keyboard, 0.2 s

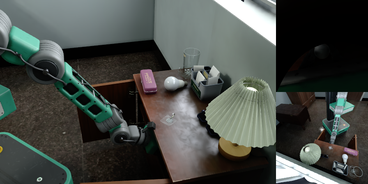R 148 838 765, 85 50 18, 21 0 -98, 45. Camera 1110, 0 59 80, 100 1 0

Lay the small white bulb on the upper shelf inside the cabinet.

> z23
